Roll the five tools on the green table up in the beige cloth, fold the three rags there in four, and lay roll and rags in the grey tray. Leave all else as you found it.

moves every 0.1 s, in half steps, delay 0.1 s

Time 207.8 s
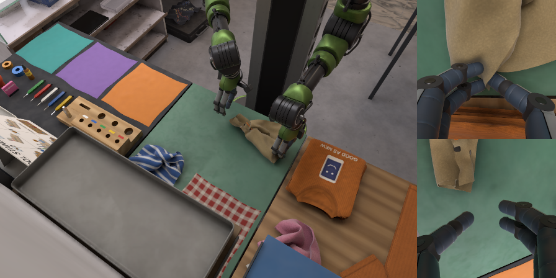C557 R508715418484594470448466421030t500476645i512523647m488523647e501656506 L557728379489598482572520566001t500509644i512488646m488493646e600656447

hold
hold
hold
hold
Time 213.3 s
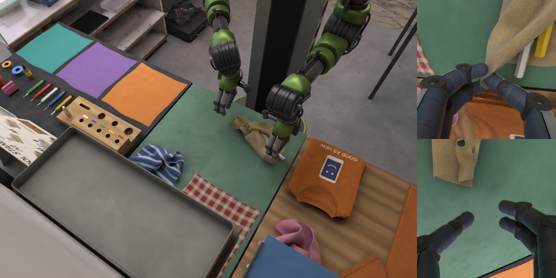C557 R508715417484594470448466421030t500476645i512523647m488523647e501656506 L547716371482593469568535565000t500506643i512493645m488495646e598656444

L476510485501500498500
L478512486504502498500
L480512487
L481512488504500498500
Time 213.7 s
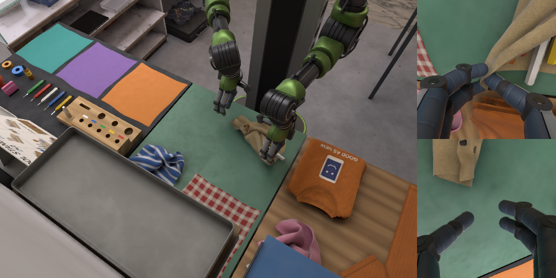C557 R508714418484594470448466422030t500476645i512523647m488523647e501656506 L543718368483594470568533565000t500506643i512493645m488495646e595656440

L481512488504500498500
L484514491505500496500
L484516491508500496500
L486518492508500496500
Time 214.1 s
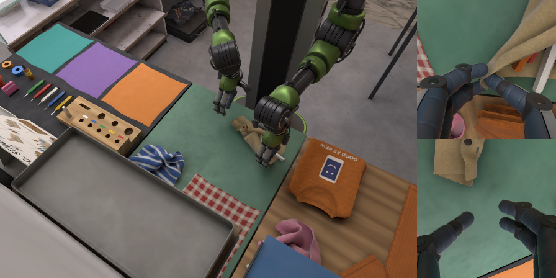C557 R508715418484594470448466421030t500476645i512523647m488523647e501656506 L540720366484595472569531566000t500506643i512493645m488495646e592655437

L486518492509500494500
L489518494509500494500
hold
hold
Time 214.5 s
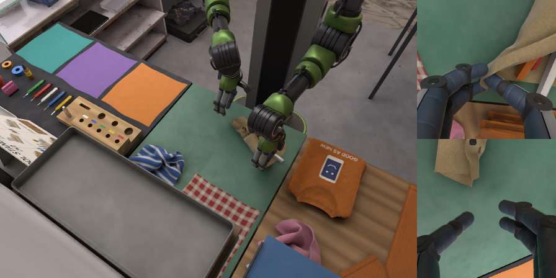C557 R508715418484594470448466421030t500476645i512523647m488523647e501656506 L538724365487596477570525567000t500506643i512493645m488495646e588654432

L502500501
hold
hold
hold
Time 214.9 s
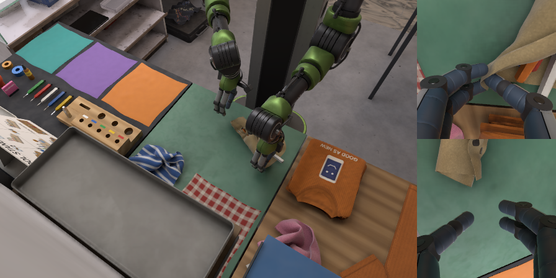C557 R508714418484594470448466422030t500476645i512523647m488523647e501656506 L538725365488597478570524567000t500506643i512493645m488495646e587654431

L497504500503500500500
L494508498504500498500
L492510497504500498500
L491510496504500498500
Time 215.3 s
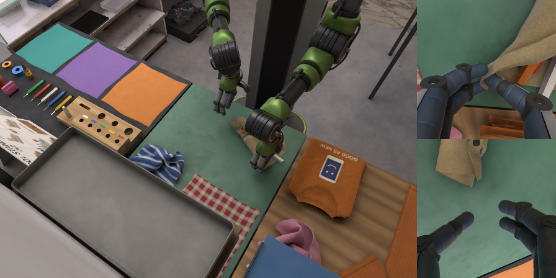C557 R508715418484594470448466421030t500476645i512523647m488523647e501656506 L537726364489597480570522568000t500506643i512493645m488495646e585654429

L491510498504500498500
L491510498505500496500
hold
hold
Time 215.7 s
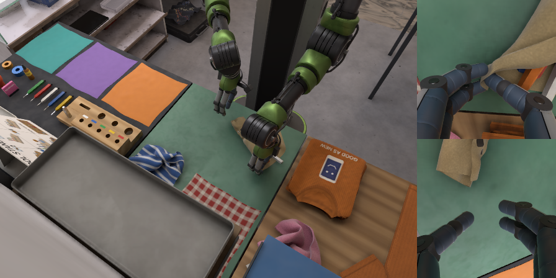C557 R508715418484594470448466422030t500476645i512523647m488523647e501656506 L535728364490598483570519568000t500506643i512493645m488495646e583653426

L500500500
hold
hold
hold
Lm500508496
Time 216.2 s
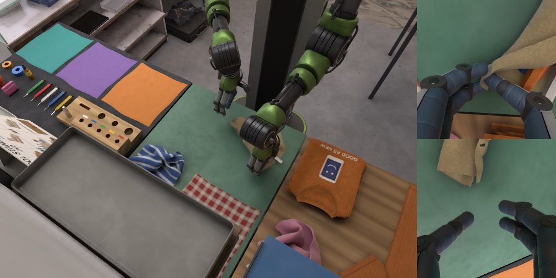C557 R508715418484594470448466421030t500476645i512523647m488523647e501656506 L535728364490598483570519569000t500506643i512493645m488495646e583653426

L499498502t500498498i500500499m500502498
L497498500t500508501i500493501m500492500
Lt500514502i500488502m500486501
L498498499t500515503i500488502m500486501
L498498499t500509502
Li500497501
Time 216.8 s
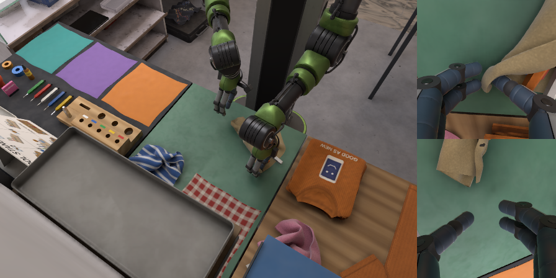C557 R508715418484594470448466421030t500476645i512523647m488523647e501656506 L535728363490598483570519569019t500519645i512483646m488483646e582652425

L498498499m500499500
hold
hold
hold
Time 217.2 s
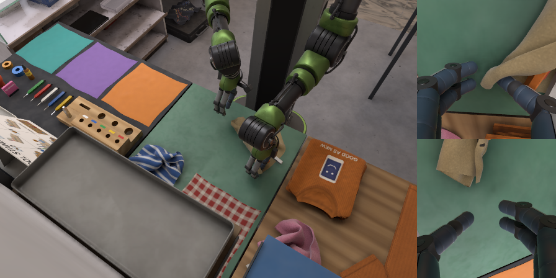C557 R508715418484594470448466421030t500476645i512523647m488523647e501656506 L535728363490598483570519569022t500521646i512481647m488481646e582652425

hold
L498488499495500504500
L495478496491500506500
L495472496490500507500
L496470499491500506500
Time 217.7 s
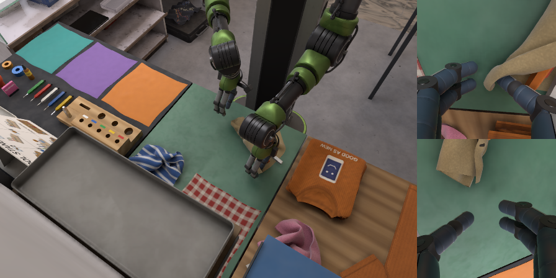C557 R508715418484594470448466421030t500476645i512523647m488523647e501656506 L534725362488597479570523568022t500521646i512481647m488481646e583653427

L499472502491500506500
L499474502491500506500
L501476506491500506500
L503478510491500506500
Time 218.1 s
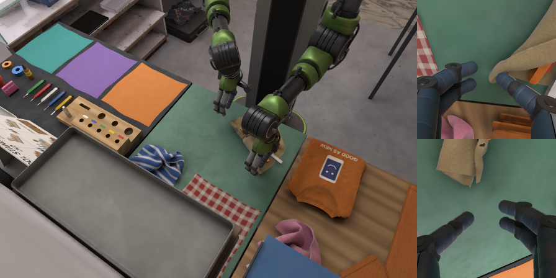C557 R508715418484594470448466421030t500476645i512523647m488523647e501656506 L533720362485595474569529566022t500521646i512481647m488481646e586654430

L507478518491500506500
L512480524492500504500
L516482532492500504500
L520484540493500502500
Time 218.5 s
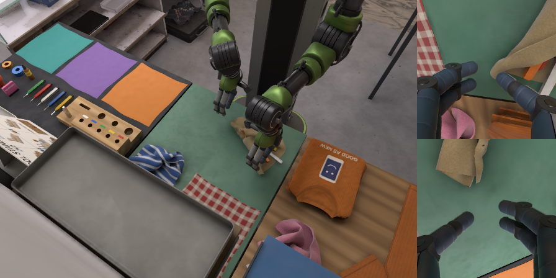C557 R508715418484594470448466421030t500476645i512523647m488523647e501656506 L535717365482594470568534565022t500521646i512481647m488481646e589655434

L523484545493500502500
L524484551495500504500
L528486556495500504500
L529488557495500504500
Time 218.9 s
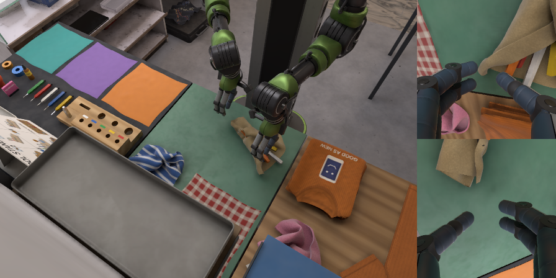C557 R508715418484594470448466421030t500476645i512523647m488523647e501656506 L539714374481592466567538563022t500521646i512481647m488481646e598656444

L521492541
L511496521
hold
hold
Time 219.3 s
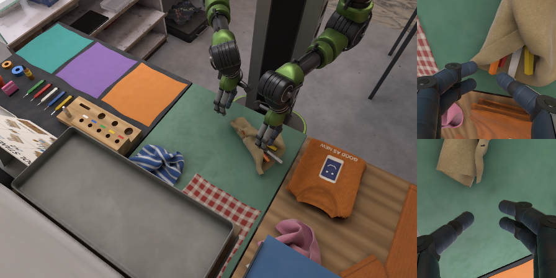C557 R508714418484594470448466421030t500476645i512523647m488523647e501656506 L542713379480591464567540563022t500521646i512481647m488481646e602656448

hold
hold
R502494501 L500494503
R502480501e500482500 L500480503e502482501
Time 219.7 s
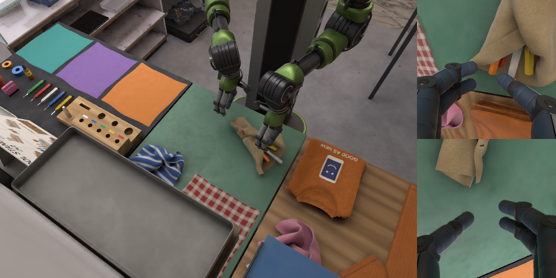C557 R508714417484594470448466422030t500476645i512523647m488523647e501656506 L542713379480591465567539563022t500521646i512481647m488481646e602656448

R502462501e500464500 L502462501e500464500
R500448503e500448500 L502448501e500448500
R500446503e500446500 L502446501e500446500
R500454503e500450500 L500452503e500450500
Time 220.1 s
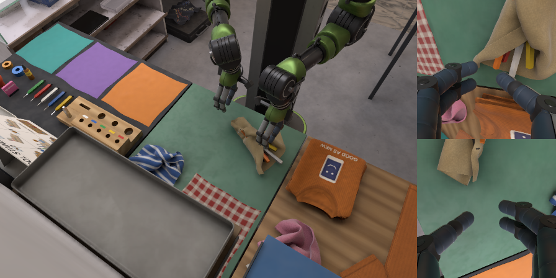C557 R508707418484594470448466421030t500476645i512523647m488523647e501648506 L542706379480591465567539563022t500521646i512481647m488481646e602649448

R502470501e500466500 L500468503e500466500
hold
hold
hold
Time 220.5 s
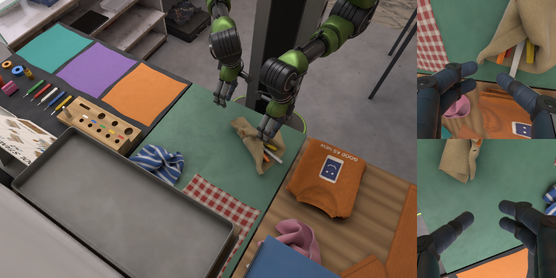C557 R508703417484594470448466421030t500476645i512523647m488523647e501644506 L542702379480591465567539563022t500521646i512481647m488481646e602644448

R511508498502508497500t500494500i500506500m500506500 L510502493502498501500
R522520494506518492500t500486500i500514500m500514500 L521506486503496500500
R529528492508524489500t500484500i500516500m500516500 L527508481504494501500
R530530490508526489500 L529508479504492501500
R529530492508524489500m500507500 L527508481506492499500
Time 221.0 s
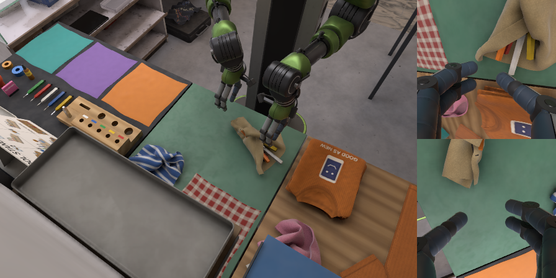C557 R512707416485596475439471426056t500463646i512536647m488535647e501644502 L545703376480592466566538565022t500521646i512481647m488481646e601644448

R526530492508524489500 L526506482504492498500
R523530493508524486500 L524506485504494498500
R520530493508524486500 L521506486504494501500
R518528493508524486500 L520506487504494501500
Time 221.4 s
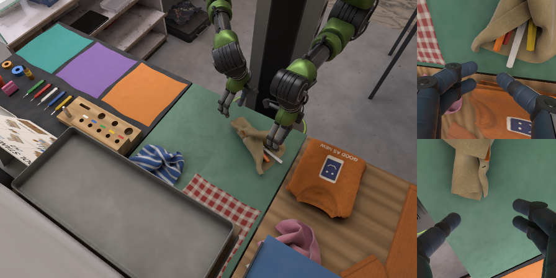C557 R516712415489598482427480435063t500459645i512539647m488540647e502645498 L549705373482593468563536569022t500521646i512481647m488481646e600644447

R514528495508524489500 L518506489506494499500
R510528497507518490500 L516506492
R508528499508512493500 L515506494
R507528498506506495500 L514506495501498498500
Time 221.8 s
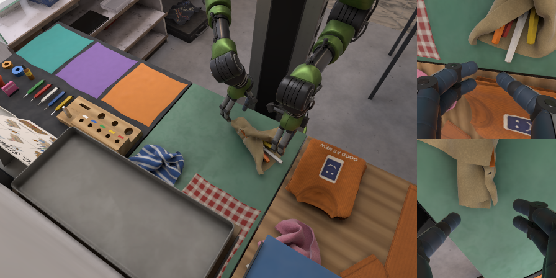C557 R519718414493599489418488444063t500459645i512539647m488540647e502644495 L552706371483594470561534572022t500521646i512481647m488481646e599645446

R508528499505506496500 L514504495
R507528498505504496500 L512504494501500498500
R507526498505504496500 L512504494503500500500
R503526500506504495500 L511504496
